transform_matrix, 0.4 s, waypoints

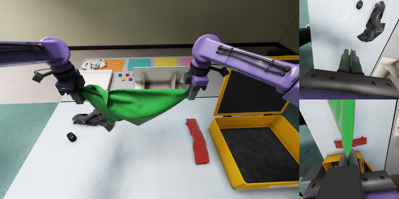R 560 -102 392, 0 0 -100, 98 21 0, 7. L 466 357 392, 0 0 -100, 98 20 0, 7. Base. Head 9 46. Camera 130 12 791, 69 10 -72, 15 -99 0
right matrix: -0.209 0.978 0.001 0.560 0.978 0.209 0.000 -0.102 -0.001 0.001 -1.000 0.392; gripper: 0.007
left matrix: -0.203 0.979 0.001 0.466 0.979 0.203 0.003 0.357 0.002 0.001 -1.000 0.392; gripper: 0.007
base: 0.000 0.000 0.000
head: 0.151 0.800

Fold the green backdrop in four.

right matrix: -0.208 0.978 0.001 0.561 0.978 0.208 -0.001 -0.107 -0.001 0.001 -1.000 0.391; gripper: 0.000
left matrix: -0.201 0.980 0.000 0.464 0.980 0.201 0.003 0.367 0.003 0.001 -1.000 0.393; gripper: 0.003
